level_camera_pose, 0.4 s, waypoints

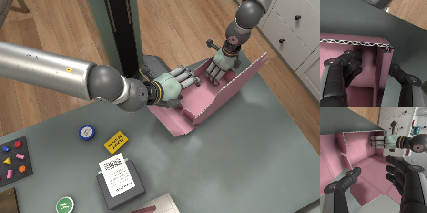R 73 632 353, 60 66 45, 49 -75 45, 55, tips 0 -37 145, 23 35 147, 0 35 147, -23 35 147. L 236 816 518, -3 100 -2, 76 4 64, 50, tips 0 35 145, 23 -33 146, 0 -33 147, -23 -33 147. Base. Camera 835, 0 91 42, 100 0 0
R518658338560566545549425545055t500500500i500500500m500500500r500500500 L559704380497600498576504564050t500500500i500500500m500500500r500500500 B500500500

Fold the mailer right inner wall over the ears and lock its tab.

R503667330566555551540416537055 L559707380500600500576501565058i500494501m500493502r500495501
